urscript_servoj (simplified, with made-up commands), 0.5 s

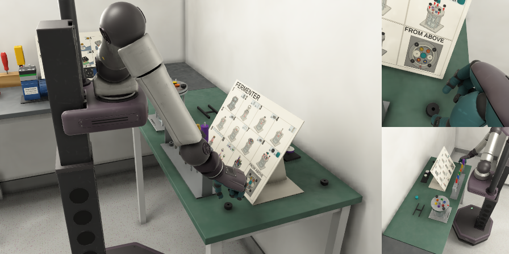R joints 89 61 26 106 55 21 -114, 338 -317 59, 5 26 -96, 99 -17 0, 23, tips 15 20 124, 15 73 125, 7 43 74, -10 40 66, -21 39 59. Torso joints 801. Base. Camera -28 -1142 711, 26 86 -43, 96 -29 0
servoj([1.5590, 1.0677, 0.4600, 1.8526, 0.9541, 0.3616, -1.9905])
rq_move(194)
set_thumb([0.015, 0.020, 0.124])
set_index([0.015, 0.073, 0.125])
set_middle([0.007, 0.043, 0.074])
set_ring([-0.010, 0.040, 0.066])
set_little([-0.021, 0.039, 0.059])
set_torso([0.801])
set_base([0.000, 0.000, 0.0000])

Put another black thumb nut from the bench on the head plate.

servoj([1.5897, 1.1921, 0.4966, 1.8169, 0.9568, 0.2852, -2.0723])
rq_move(213)
set_thumb([0.015, 0.025, 0.124])
set_index([0.014, 0.069, 0.125])
set_middle([0.006, 0.043, 0.074])
set_little([-0.021, 0.039, 0.060])
set_base([0.000, 0.000, 0.0001])
